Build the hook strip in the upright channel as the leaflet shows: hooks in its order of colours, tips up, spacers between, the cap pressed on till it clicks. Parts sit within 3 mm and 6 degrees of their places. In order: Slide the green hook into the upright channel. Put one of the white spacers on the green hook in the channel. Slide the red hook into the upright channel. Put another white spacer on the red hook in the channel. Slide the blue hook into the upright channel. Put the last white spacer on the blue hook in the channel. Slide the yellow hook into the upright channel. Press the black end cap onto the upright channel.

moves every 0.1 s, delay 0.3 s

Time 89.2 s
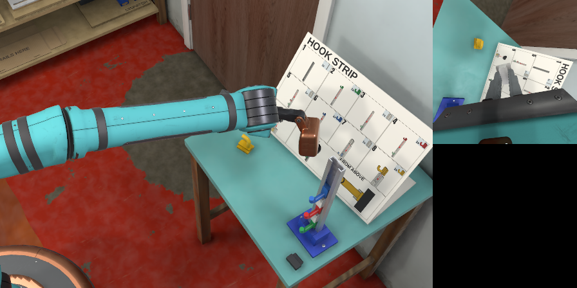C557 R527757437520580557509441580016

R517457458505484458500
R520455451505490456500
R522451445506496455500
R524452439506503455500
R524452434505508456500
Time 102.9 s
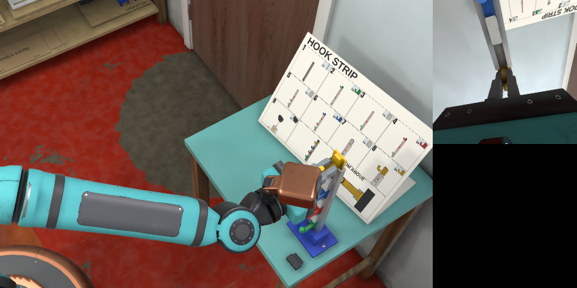C557 R553723380583499555445500583010

R498528500
R499527499
R499521499500500500524
R499512499
hold
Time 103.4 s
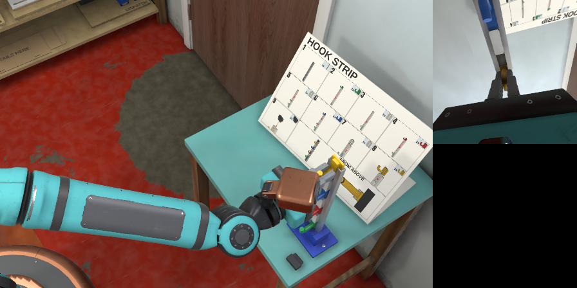C557 R553728380583499555445500583010

hold
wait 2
R494499497
R487499493
R475497485
R466498479502500502500
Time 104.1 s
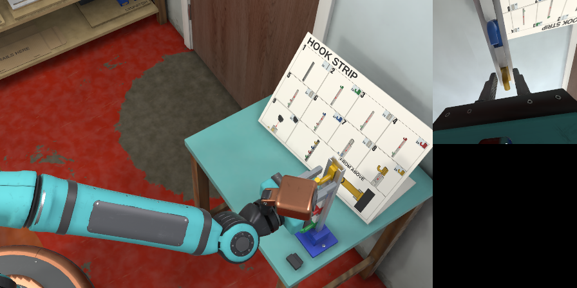C557 R553734380583499555445500583034

R467506479509497512500
R473515483517495523500
R484523489523495532500
R490526493524496536500
R495528496524498538500
